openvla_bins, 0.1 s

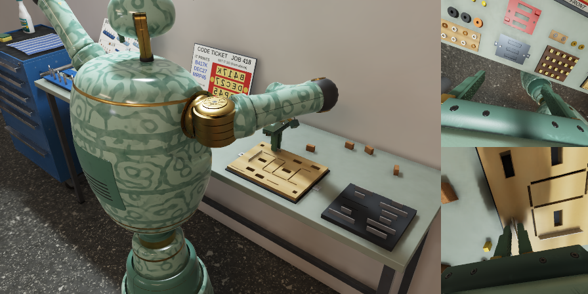R 205 -1 1436, 3 84 54, -66 42 -62, 13. L -340 -410 1515, 4 84 54, 83 28 -49, 110. Base. Camera 1692, -3 -84 -54

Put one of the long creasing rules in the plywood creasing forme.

128 127 128 128 128 128 30 128 128 128 128 128 128 255 128 128 128
